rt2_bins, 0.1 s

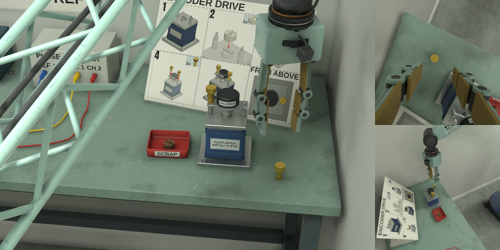R 991 -368 156, 0 1 -100, -29 96 1, 62. Base. Camera -159 -307 909, 82 10 -56, 12 -99 0

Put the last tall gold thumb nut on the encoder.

0 127 126 115 128 128 150 165 128 128 128
